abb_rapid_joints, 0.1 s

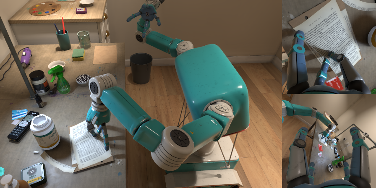R joints 91 64 9 124 107 -70 112, 381 -142 1032, 31 94 -14, 95 -31 3, 126, tips 0 -73 123, 72 0 123, 0 72 123, -72 0 123. L joints 123 71 -75 92 -84 100 80, 587 292 783, 21 13 -97, 82 51 25, 0, tips 0 7 126, 80 0 120, 0 -5 127, -79 0 120. Torso joints 75. Camera 453 794 1406, -5 -75 -66, -100 6 0
T_ROB_R: MoveAbsJ [91.2,63.7,8.5,123.8,107.2,-70.5,111.7], vmax, fine, tool0;
T_ROB_R: g_MoveTo 126.1;
T_ROB_R: Set_thumb [0.0,-72.5,123.2];
T_ROB_R: Set_index [72.4,0.0,123.3];
T_ROB_R: Set_middle [0.0,72.4,123.3];
T_ROB_R: Set_ring [-72.4,0.0,123.3];
T_ROB_L: MoveAbsJ [122.9,71.4,-74.8,92.5,-84.2,100.3,80.1], vmax, fine, tool0;
T_ROB_L: g_MoveTo 0.0;
T_ROB_L: Set_thumb [0.0,7.3,125.5];
T_ROB_L: Set_index [80.3,0.0,119.9];
T_ROB_L: Set_middle [0.0,-4.5,127.1];
T_ROB_L: Set_ring [-79.4,0.0,119.6];
Set_torso [74.8];

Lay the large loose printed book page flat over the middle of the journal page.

T_ROB_L: MoveAbsJ [122.3,71.4,-74.5,91.8,-83.1,100.2,78.6], vmax, fine, tool0;
T_ROB_L: g_MoveTo 38.9;
T_ROB_L: Set_thumb [0.0,29.4,123.9];
T_ROB_L: Set_index [94.7,0.0,110.2];
T_ROB_L: Set_middle [0.0,-29.1,125.2];
T_ROB_L: Set_ring [-94.2,0.0,110.0];
